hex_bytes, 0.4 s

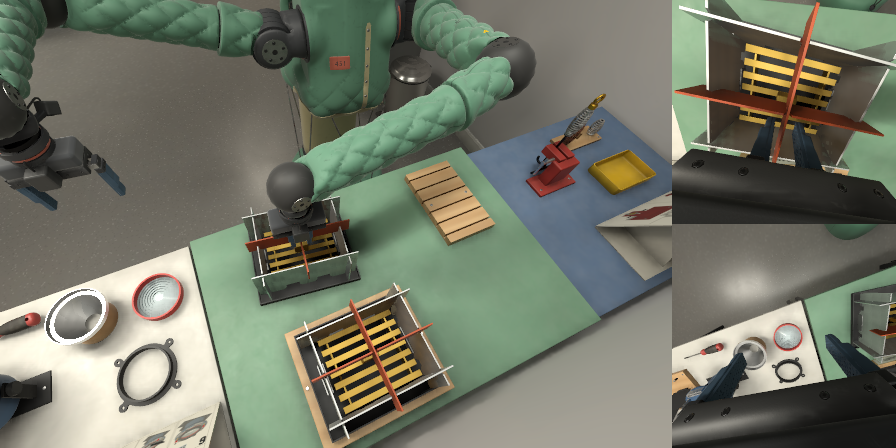R -458 512 340, 0 100 0, 96 0 29, 110. L -67 672 332, 0 100 0, 96 0 26, 26. Camera 810, 2 87 49, 100 -2 0

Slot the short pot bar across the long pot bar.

8047FF7FE80080080000084C99A4B2800800800C46
